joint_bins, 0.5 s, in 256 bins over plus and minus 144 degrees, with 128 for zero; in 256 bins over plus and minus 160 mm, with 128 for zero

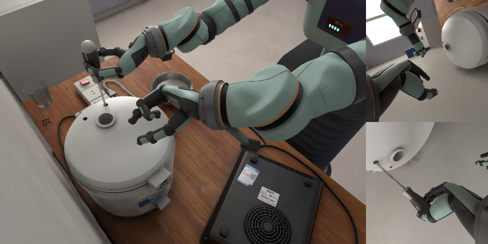R joints 56 30 -17 96 10 -79 -22, 686 -268 391, 63 -78 -7, 77 63 -5, 23, tips 12 21 104, 19 57 105, 6 56 105. L joints 127 23 -138 47 38 37 18, 723 -45 427, 85 -25 -47, 28 96 0, 15, tips 13 -20 104, 13 -59 105, 5 -37 62. Torso joints 242. Camera 834 185 778, -39 -45 -80, -76 65 1

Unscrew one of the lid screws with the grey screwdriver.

124 141 128 132 146 148 115 27 128 128 128 128 128 128 128 128 128 128 128 128 128 128 128 128 48 128 128 128 128 128 128 128 128 128 128
